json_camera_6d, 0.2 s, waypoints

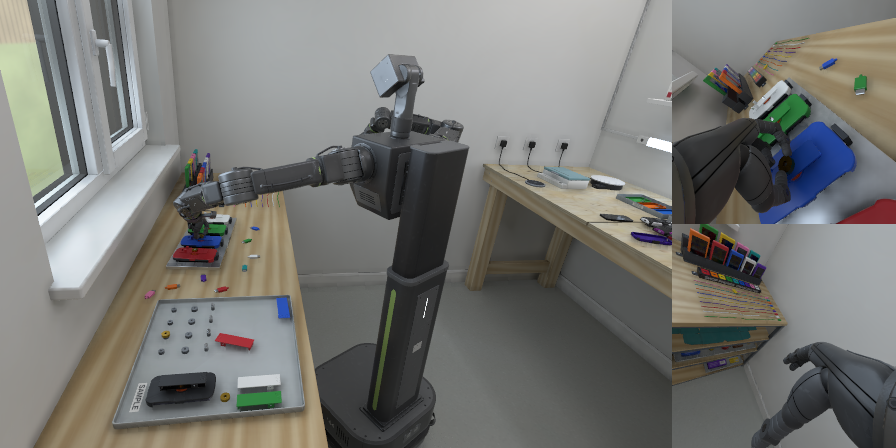R 109 -316 1775, -8 90 42, -65 -36 67, 81, tips 13 -11 103, 20 90 104, 5 89 105, -8 34 55, -18 33 50. L -493 48 1434, -8 91 41, 13 42 -90, 4, tips 6 -28 90, 23 -50 92, 6 -37 60, -8 -35 54, -18 -33 49. Base. Camera 1525, 8 -91 -42
{"right": {"position": [0.109, -0.316, 1.775], "rotation": [-0.755, 0.222, -0.617, -0.651, -0.363, 0.666], "gripper": 0.081, "thumb": [0.013, -0.011, 0.103], "index": [0.020, 0.090, 0.104], "middle": [0.005, 0.089, 0.105], "ring": [-0.008, 0.034, 0.055], "little": [-0.018, 0.033, 0.050]}, "left": {"position": [-0.493, 0.048, 1.434], "rotation": [0.988, 0.022, 0.150, 0.128, 0.417, -0.900], "gripper": 0.004, "thumb": [0.006, -0.028, 0.090], "index": [0.023, -0.050, 0.092], "middle": [0.006, -0.037, 0.060], "ring": [-0.008, -0.035, 0.054], "little": [-0.018, -0.033, 0.049]}, "base": [0.000, 0.000, 0.000]}

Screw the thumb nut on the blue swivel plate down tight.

{"right": {"position": [0.109, -0.316, 1.775], "rotation": [-0.755, 0.222, -0.617, -0.651, -0.365, 0.665], "gripper": 0.080, "thumb": [0.013, -0.011, 0.103], "index": [0.020, 0.090, 0.104], "middle": [0.005, 0.089, 0.105], "ring": [-0.008, 0.034, 0.055], "little": [-0.018, 0.033, 0.050]}, "left": {"position": [-0.493, 0.049, 1.434], "rotation": [0.989, 0.021, 0.149, 0.127, 0.417, -0.900], "gripper": 0.007, "thumb": [0.002, -0.025, 0.090], "index": [0.026, -0.052, 0.092], "middle": [0.006, -0.037, 0.060], "ring": [-0.008, -0.035, 0.054], "little": [-0.018, -0.033, 0.049]}, "base": [0.000, 0.000, 0.000]}
